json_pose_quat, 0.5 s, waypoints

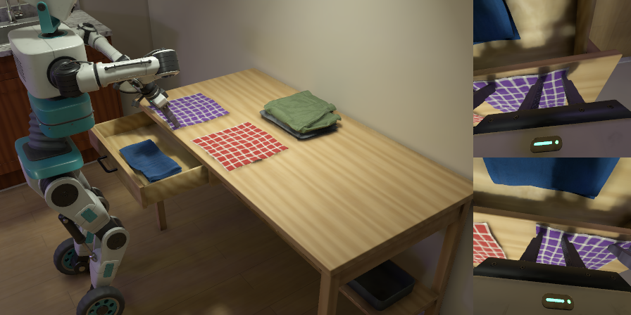R 471 -51 818, 46 1 -89, -2 100 0, 48. L 471 142 818, 46 0 -89, -1 100 0, 48. Base. Camera -255 -1770 1771, 44 73 -53, 85 -53 -2
{"right": {"position": [0.471, -0.051, 0.818], "rotation": [0.239, -0.007, 0.971, 0.002], "gripper": 0.048}, "left": {"position": [0.471, 0.142, 0.818], "rotation": [0.239, -0.007, 0.971, 0.000], "gripper": 0.048}, "base": [0.000, 0.000, 0.000]}

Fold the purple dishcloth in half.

{"right": {"position": [0.481, -0.050, 0.849], "rotation": [0.235, -0.007, 0.972, 0.003]}, "left": {"position": [0.480, 0.141, 0.850], "rotation": [0.236, -0.007, 0.972, 0.000]}}
